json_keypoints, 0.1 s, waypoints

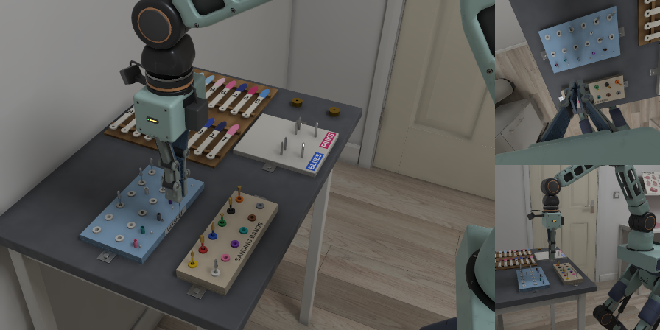R 543 -19 118, 1 0 -100, -16 -99 0, 3. Base. Camera 272 603 686, 19 -77 -61, -96 -26 2
{"arm": {"points": [541.4, -19.2, 238.0, 544.6, -8.0, 118.0, 540.8, -30.9, 118.0]}, "base": [0.0, 0.0, 0.000]}

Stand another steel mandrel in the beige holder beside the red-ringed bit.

{"arm": {"points": [515.9, -9.0, 238.3, 518.1, 0.8, 118.3, 515.0, -19.0, 118.3]}, "base": [0.3, 0.0, 0.000]}
